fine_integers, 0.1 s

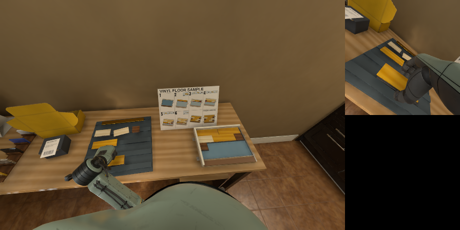R 226 456 952, 3 3 -100, 84 54 4, 52, tips 19 20 149, 31 91 150, 8 91 150, -13 51 67. Base. Head 23 49. Camera 103 30 1655, 61 26 -75, 39 -92 0
22616,45647,95205,14957,27473,582,5227,1939,1991,14866,3085,9113,14983,847,9144,15004,-1333,5111,6722,0,0,0,3976,8483

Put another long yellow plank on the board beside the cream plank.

25678,41200,95426,14977,27428,372,3749,1990,2973,14760,3030,8621,14973,819,8668,14933,-1331,5115,6714,-3,-1,-2,3972,8483
